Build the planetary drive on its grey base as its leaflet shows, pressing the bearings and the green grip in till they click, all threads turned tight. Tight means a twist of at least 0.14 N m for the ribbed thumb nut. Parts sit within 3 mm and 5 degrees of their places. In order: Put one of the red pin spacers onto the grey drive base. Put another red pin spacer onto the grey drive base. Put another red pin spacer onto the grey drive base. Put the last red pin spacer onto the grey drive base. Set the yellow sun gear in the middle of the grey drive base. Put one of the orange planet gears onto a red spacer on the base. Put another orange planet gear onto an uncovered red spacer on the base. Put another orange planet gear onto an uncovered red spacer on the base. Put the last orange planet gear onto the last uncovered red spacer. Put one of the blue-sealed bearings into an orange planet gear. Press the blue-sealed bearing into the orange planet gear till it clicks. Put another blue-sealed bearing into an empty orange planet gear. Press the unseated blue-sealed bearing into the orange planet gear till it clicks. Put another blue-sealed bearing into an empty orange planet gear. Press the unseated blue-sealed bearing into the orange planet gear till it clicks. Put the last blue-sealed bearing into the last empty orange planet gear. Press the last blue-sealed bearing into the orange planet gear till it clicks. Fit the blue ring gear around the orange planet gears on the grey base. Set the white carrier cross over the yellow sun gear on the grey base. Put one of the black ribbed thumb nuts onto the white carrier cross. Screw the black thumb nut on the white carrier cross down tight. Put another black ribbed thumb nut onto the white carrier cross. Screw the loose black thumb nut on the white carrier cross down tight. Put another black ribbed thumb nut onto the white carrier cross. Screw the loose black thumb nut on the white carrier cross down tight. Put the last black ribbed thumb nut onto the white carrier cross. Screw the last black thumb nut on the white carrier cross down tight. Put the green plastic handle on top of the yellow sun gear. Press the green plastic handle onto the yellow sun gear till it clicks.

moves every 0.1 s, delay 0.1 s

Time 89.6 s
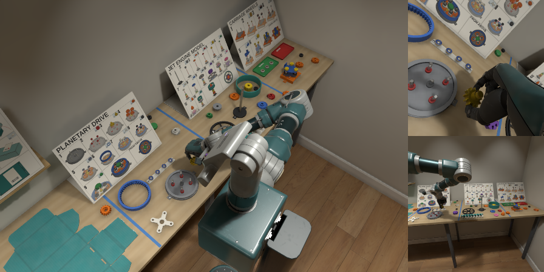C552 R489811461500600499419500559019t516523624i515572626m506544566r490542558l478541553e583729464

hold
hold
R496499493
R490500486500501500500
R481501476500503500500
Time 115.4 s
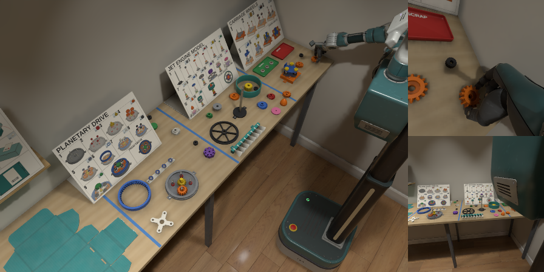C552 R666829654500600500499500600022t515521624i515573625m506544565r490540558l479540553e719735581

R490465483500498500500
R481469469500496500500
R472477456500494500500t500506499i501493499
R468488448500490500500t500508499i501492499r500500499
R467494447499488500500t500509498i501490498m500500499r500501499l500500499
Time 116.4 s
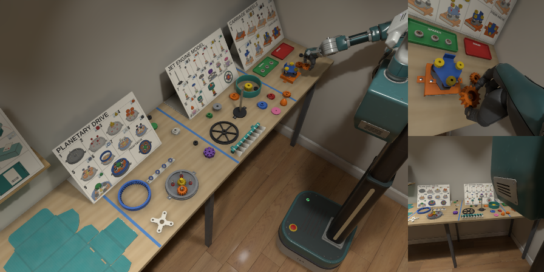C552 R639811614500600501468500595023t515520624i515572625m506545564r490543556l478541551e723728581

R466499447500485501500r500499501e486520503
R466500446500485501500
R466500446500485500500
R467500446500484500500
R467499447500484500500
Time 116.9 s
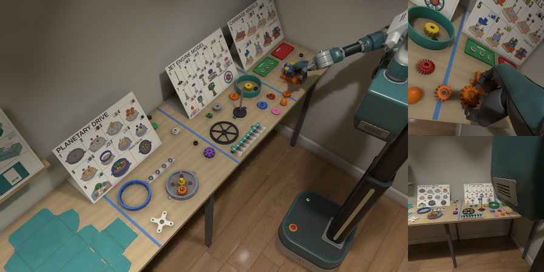C552 R621811586500600500443500582023t515520624i516573625m506545565r490542558l479541552e714742582

R467499447499485500500
R466499446499485500500e465528496
R466500446500485500500e462526495
R466499447500485501500
R466500447500485501500
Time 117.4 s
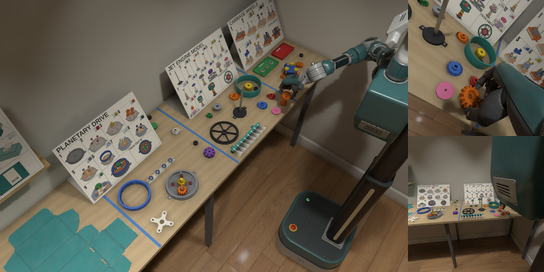C552 R602811558500600500422500562023t515520624i516573625m506545565r490542558l479541552e696758580

R467500447500484500500
R467499446500484500500e455518485
R467499447500485500500e454514484
R466499447500485501500e454513481
R466500447500485501500e455511478
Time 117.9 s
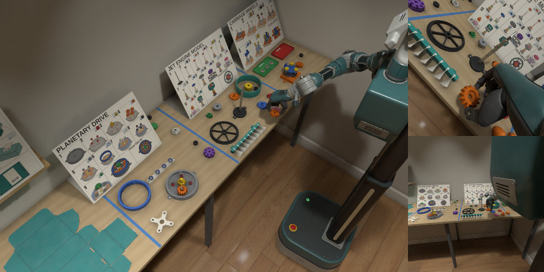C552 R585811533500600500408500540023t515520624i516573625m506545565r490542558l479541552e671770572

R467499447500485500500e456507476
R467499446499485500500t500507499i500493499e456504474
R466499446499485501500t500509499i500491499m500500499r500501499e457502473
R467500447500485501500t501510498i501490498l500500499
R467499447500487501500t501512498i502489498
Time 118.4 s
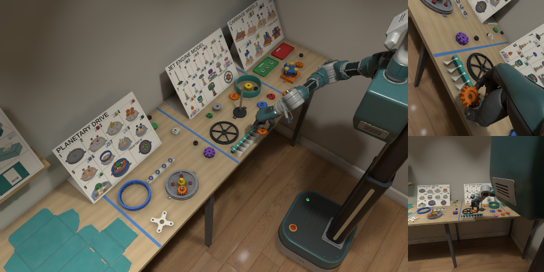C552 R565811501500600500401500510023t515520624i515573625m506545564r490542557l479541552e647774559

R467499448500490501500t501513498i502487497m500500499r500500499l500501499
R470500452500493500500
R474500458500496500500t501513498i501487497e470492467
R481499469e476487479
R488499480e482486489
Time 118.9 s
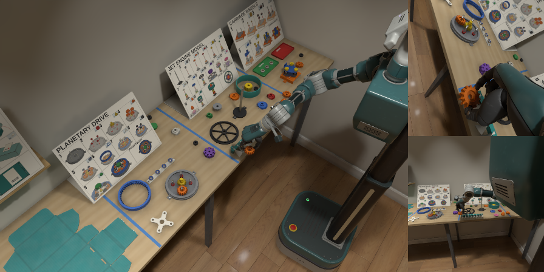C552 R548811476501600500400501493022t515521624i515572625m506545563r490543556l478542551e627772539

R495499491t500511498i501489498e491491497
Rt500507499i501494499
Rt500505499i501495499
Rm500500501r500500501l500499501
Rm500500502
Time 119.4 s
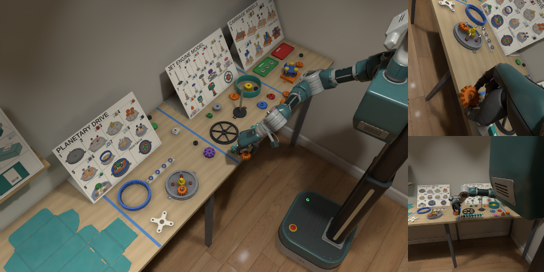C552 R544811470500600500400500493023t515521624i515572625m506545563r490543556l478542551e622768536

hold
R501501500
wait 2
R501500500
hold
R501500499500499500500
B502502500
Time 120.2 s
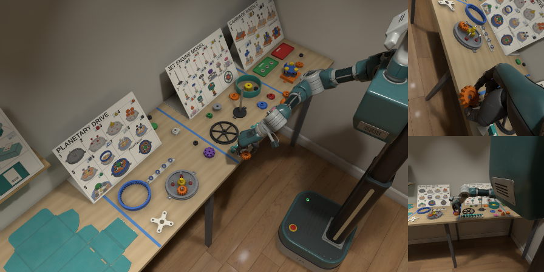C552 R545811471500600500400500493023t515520624i516572625m506545565r490543557l478541552e623769537

B508508500
B516517500
B524527501
R497501498 B532535501
B538541501
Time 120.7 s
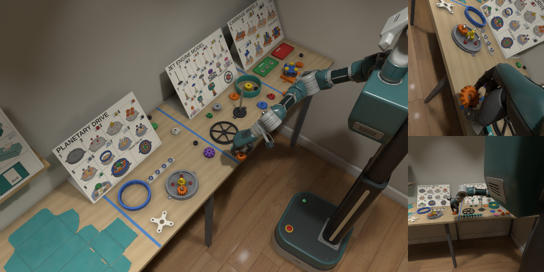C552 R537811469500600500400500492023t515520624i516572625m506545565r490543557l478541552e614768534

B542544501
B544547501
B544548501
B543547500
B541544501
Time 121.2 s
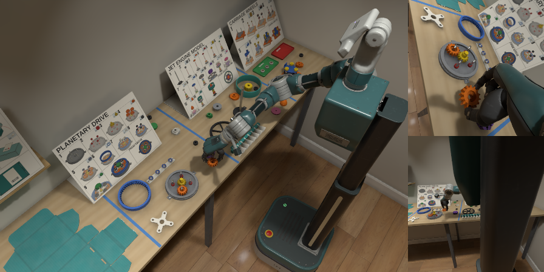C552 R504811461500600500400500492023t515520624i516572625m506545565r490543557l478541552e582768527

B537539501
B531533501
B525526500
B517518500
B508509500
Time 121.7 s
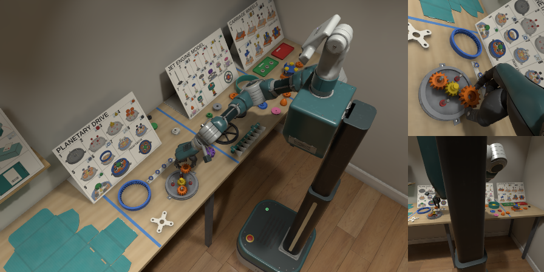C552 R477811453500600500400500491023t515520624i516572625m506545565r490543557l478541552e555768520

hold
hold
hold
hold
hold
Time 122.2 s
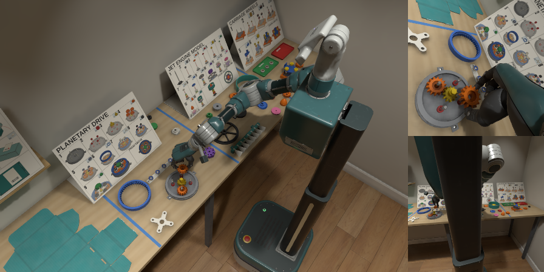C552 R475811453500600500400500492023t515520624i516572625m506545565r490543557l478541552e552769520

hold
hold
hold
hold
R500501500
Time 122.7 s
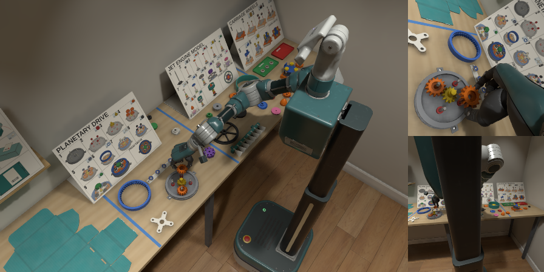C552 R475811453500600500400500491023t515520624i516572625m506545565r490543557l478541552e552768520

R499505502t501506499i500495499l501500501e499498502
R498510503e498496504
R498513503500501500500e497494504
R499513501e499497501
R501508500
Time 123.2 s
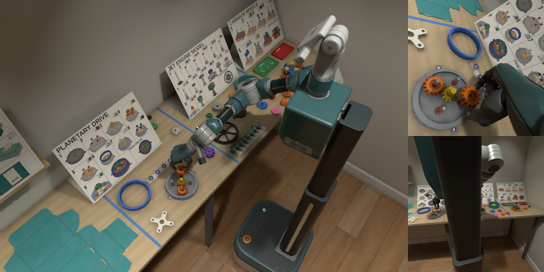C552 R473816454500600500400500492023t516520624i515573625m506545565r490543558l478541553e551767521

hold
R501500499
hold
R500500500
R499502503
R499505505499500501500
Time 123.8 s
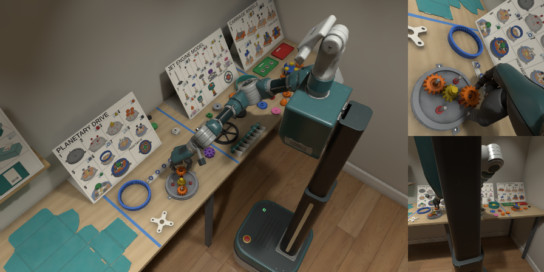C552 R473817454500600500400500492023t516520624i515573625m506545565r490543558l479541553e552767521

R500506503
R500507501
R500510500
R501512499
R502511499
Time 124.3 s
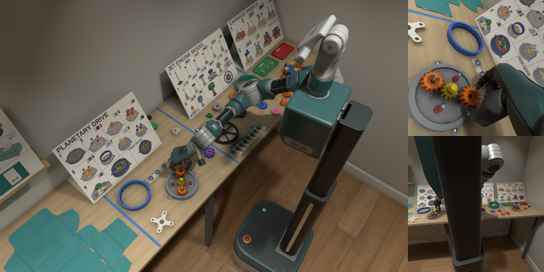C552 R473822456499600499400499492023t516520624i515573625m506545565r490543558l479541553e553769521

R501508499
R500507499
R501507499
R501507499
R501506499
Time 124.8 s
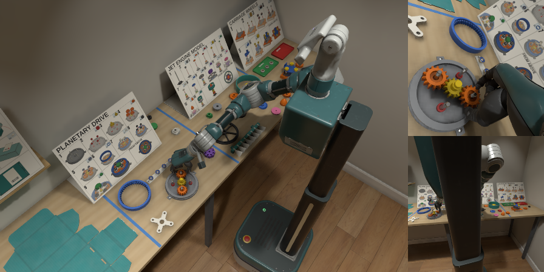C552 R473826456499600499400499492023t516520624i515573625m506545565r490543558l479541553e554771520

hold
hold
hold
Rt500503500i501497500
Rt501500500i500499500
Rt500499500i500501500
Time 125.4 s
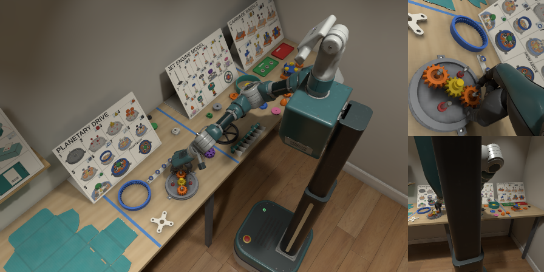C552 R473828456499600499400499492023t516520624i515573625m506545565r490543558l479541553e555771519

Rt500498500i500502500
Rt500498500i500502500
Rt500497500i500503500
Rt500495500i500505500m500499503r500500502l500499502
Rm500500506r500501503l500499504
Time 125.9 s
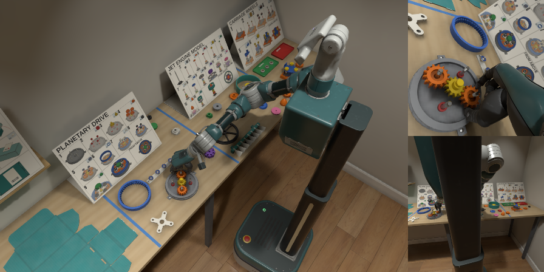C552 R473827456499600499400499492027t516518624i515576625m506545565r490543558l479541553e555771519

Rm500499507r500498505
Rm500500506r500499504l500500503
R500497500
R500491500r500500502l500500502
R501482500m500500501
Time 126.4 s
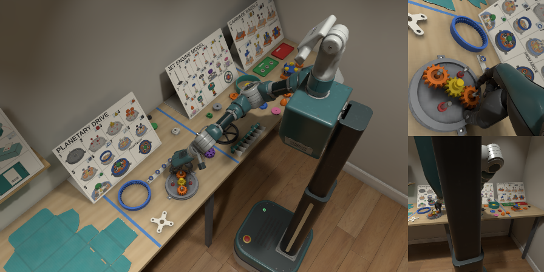C552 R473827456499600499400499492033t515514624i515580625m506544573r490542563l478540557e555771519

R501474499e493488507
R507471505t500496500i500504500r500499501
R516473514l501499501
R528480525r500499501
R539487535r500499501
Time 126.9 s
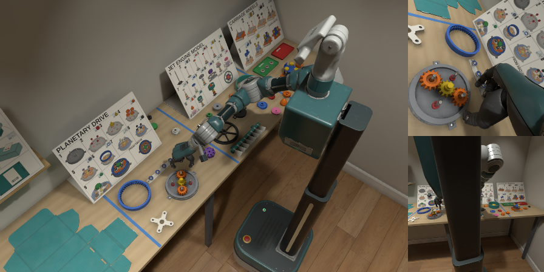C552 R476815459499600499400499492037t515511624i515583625m506544574r490541565l478540559e554767526

R545494541e537498546
R547498542e542495545
R547500542e546493542
R546501541
R546501541
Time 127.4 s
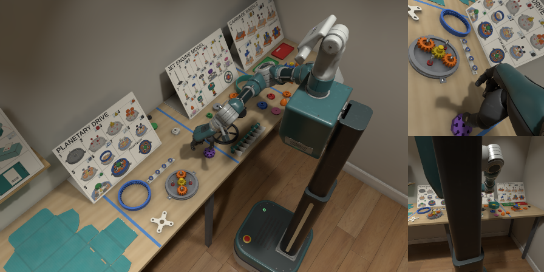C552 R496811478499600499400499492039t515510624i515584625m506544574r490540566l479539559e575765549

R546500541
R546500541
R545500541500500499500e561473526
R545500541e562467522
R545500541
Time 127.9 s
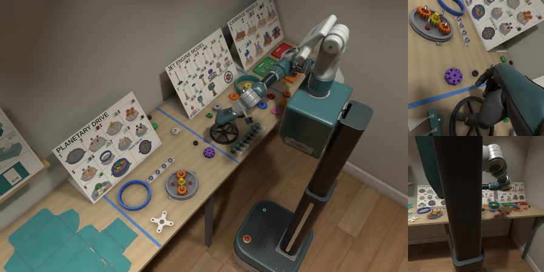C552 R521811501499600499400499492039t515510624i515584625m506544574r490540566l479539559e606757565

R546501540500494499500
R546501541500485499500
R540500537500480500500
R531499529500480500500
R524500522500481500500
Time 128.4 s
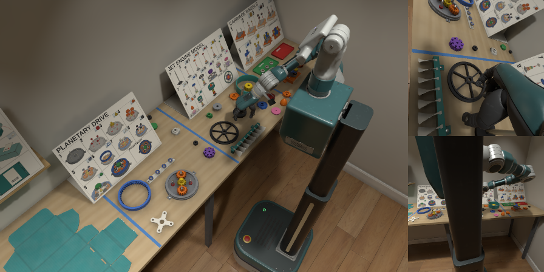C552 R546811523500600499402500478039t515510624i515584625m506544574r490540566l479539559e639735569

R521500520500481500500
R522500520500480500500
R525500521500479500500
R526500521500478500500
R526499522500477500500
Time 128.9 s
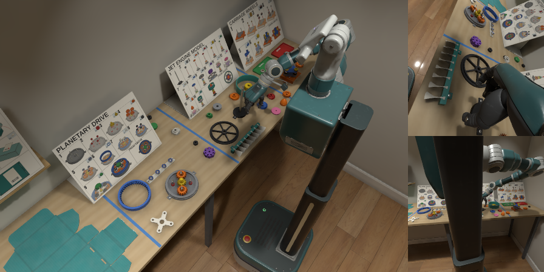C552 R559811536500600499416500445039t515510624i515584625m506544574r490540566l479539559e649725566

R532499528500471500500
R540499536500465500500
R544499540500462501500
R546500541500461501500
R546500541500460500500
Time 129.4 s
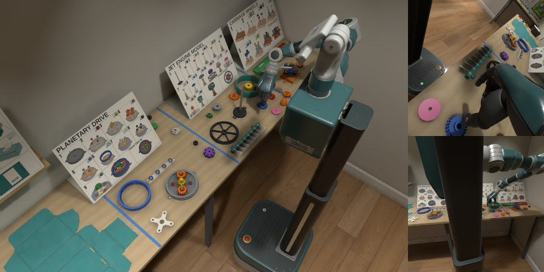C552 R580811555500600500462500408039t515510624i515584625m506544574r490540566l479539559e654722565

R546501541501460499500
R545505541501461499500
R545510540501464499500
R538520534501473499500e491505505
R528528525501483499500e487506506
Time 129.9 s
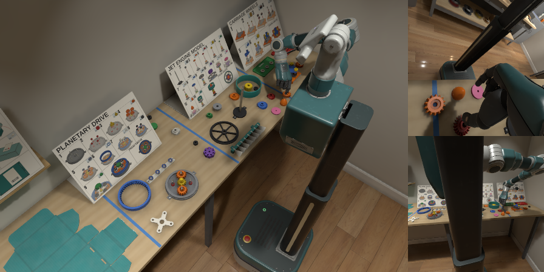C552 R604813577499600500530500405039t515510624i515584625m506544574r490540566l479539559e652723565

R515527514501492499500
R506521504
R502512499
hold
hold
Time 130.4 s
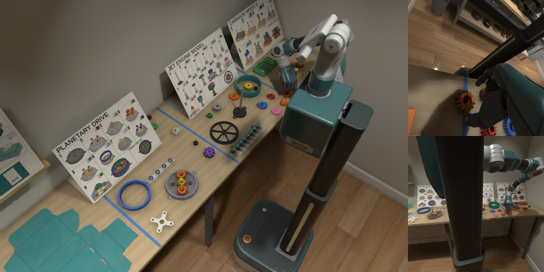C552 R612825585500600499544499410039t515510624i515584625m506544574r490540566l479539559e647726567

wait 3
R500499498
hold
R500499498
hold
hold
R499503499500503500500
R498509499500506500500
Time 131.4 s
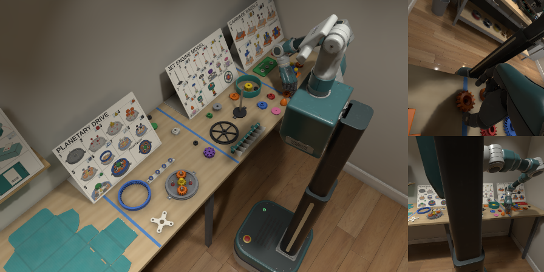C552 R612825585500600500544500410039t515510624i515584625m506544574r490540566l479539559e647726567

R498513499500507500500
R499515499500506500500
R500512499
R500508499
hold
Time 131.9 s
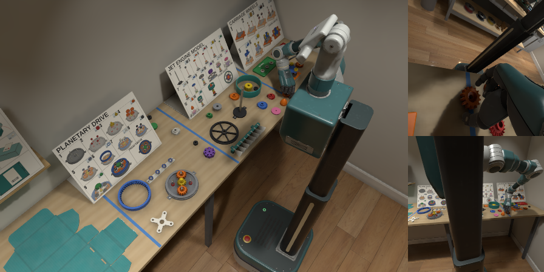C552 R611831585500600499535499406039t515510624i515584625m506544574r490540566l479539559e644729568

hold
R501499498t499503500i500497500
Rt499509500i500491500
Rt500512500i500487500
Rt500507500i500493500
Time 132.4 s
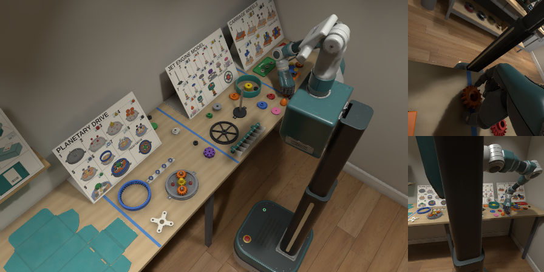C552 R611832585500600500535500407035t515512624i515581625m506544574r490540566l479539559e643730568

Rt501503500i501497500m500500499
Rt501507499i501492499m500500497r500500498l500500498
Rt501512498i502488498r500500497l501500497
Rm500500497
Rt500514497i501486497m500500497r500500497l501501497
